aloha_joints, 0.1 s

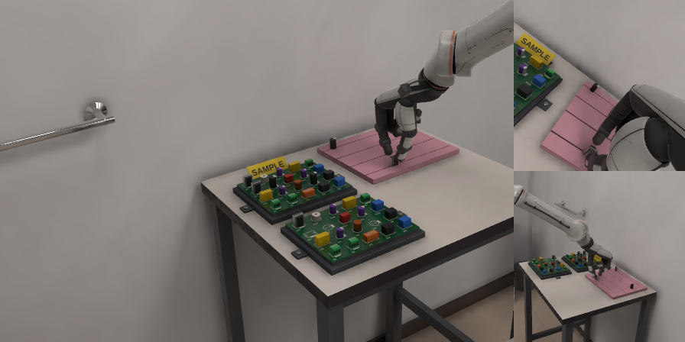R joints 14 12 108 19 28 -43, 679 -93 52, 5 1 -100, 100 3 5, 5, tips 21 48 176, 22 86 178, 9 62 105, -14 57 94, -30 56 84. Torso joints 348. Base. Camera -331 739 654, 81 -39 -44, -47 -88 -8
[0.249, 0.209, 1.879, 0.338, 0.484, -0.757, 0.03, 0.021, 0.048, 0.176, 0.022, 0.086, 0.178, 0.009, 0.062, 0.105, -0.014, 0.057, 0.094, -0.030, 0.056, 0.084, 0.348, 0.000, 0.000, 0.000]

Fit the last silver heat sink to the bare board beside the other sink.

[0.247, 0.219, 1.891, 0.367, 0.458, -0.774, 0.03, 0.022, 0.048, 0.176, 0.022, 0.085, 0.178, 0.009, 0.061, 0.104, -0.014, 0.057, 0.094, -0.030, 0.055, 0.085, 0.348, 0.000, 0.000, 0.000]
